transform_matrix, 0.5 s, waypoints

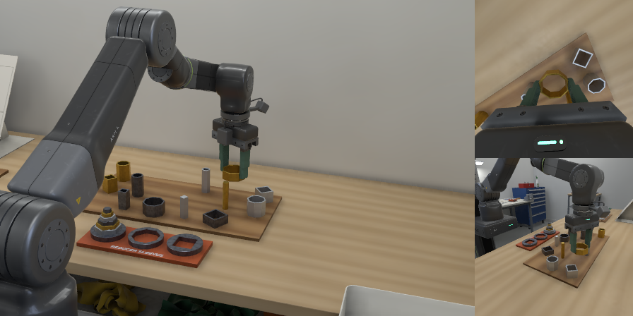R 766 -108 880, 1 0 -100, -46 -89 0, 54. Base. Camera -599 -496 1476, 90 25 -37, 28 -96 3
matrix: 0.886 -0.464 0.007 0.766 -0.464 -0.886 -0.002 -0.108 0.007 -0.001 -1.000 0.880; gripper: 0.054
base: 0.000 0.000 0.000

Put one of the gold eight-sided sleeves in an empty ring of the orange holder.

matrix: 0.943 -0.334 0.008 0.684 -0.334 -0.943 0.000 -0.076 0.008 -0.002 -1.000 0.911; gripper: 0.044
